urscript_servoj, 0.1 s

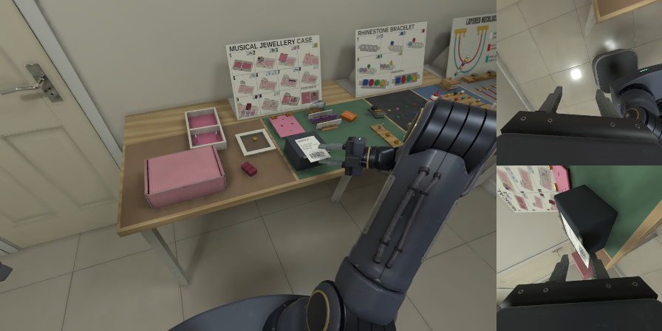R joints 26 30 -32 94 74 84 -30, 484 -393 909, 65 69 -32, -42 -2 -91, 41. L joints -45 -22 -40 102 -34 96 -17, 282 372 1032, 0 0 -100, -35 -94 0, 65. Torso joints 405. Base. Camera 48 -21 1418, 65 -18 -74, -27 -96 0
servoj([0.4462, 0.5233, -0.5566, 1.6417, 1.2852, 1.4630, -0.5250]) # right
rq_move(161) # right
servoj([-0.7855, -0.3803, -0.7019, 1.7823, -0.5939, 1.6796, -0.2898]) # left
rq_move(104) # left
set_torso([0.405])
set_base([0.000, 0.000, 0.0000])

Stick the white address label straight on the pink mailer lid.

servoj([0.4453, 0.5235, -0.5568, 1.6409, 1.2845, 1.4624, -0.5228]) # right
rq_move(237) # right
servoj([-0.7860, -0.3790, -0.7031, 1.7817, -0.5934, 1.6789, -0.2903]) # left
set_base([0.000, 0.000, -0.0001])
